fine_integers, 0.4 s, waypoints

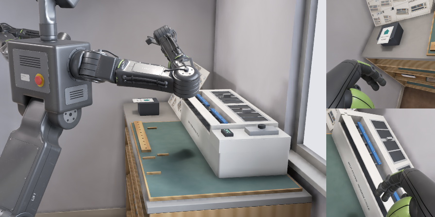R 419 -300 299, -6 1 -100, 98 -18 -6, 37, tips 15 21 125, 24 73 126, 6 73 125, -10 40 66, -21 39 59. L 409 250 249, 1 1 -100, -100 1 -1, 47, tips 15 -16 125, 24 -78 126, 6 -78 126, -10 -40 66, -21 -39 59. Base. Camera -948 -1238 639, 78 57 -26, 59 -80 1
41883,-30030,29903,-23725,-19819,653,3668,1500,2118,12475,2361,7296,12568,579,7277,12522,-982,4029,6592,-2113,3914,5932,40934,24989,24909,-22064,22239,-27,4732,1538,-1584,12457,2403,-7805,12552,608,-7827,12559,-1019,-4036,6582,-2096,-3890,5946,0,0,0

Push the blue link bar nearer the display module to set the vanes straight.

40593,-25062,29333,-22362,-21950,42,3618,1507,2129,12476,2384,7279,12517,576,7270,12517,-1021,4032,6539,-2165,3904,5925,40966,25010,24894,-22072,22247,-43,4725,1534,-1543,12455,2402,-7865,12552,604,-7900,12567,-1034,-4054,6570,-2058,-3887,5939,-4,0,-2
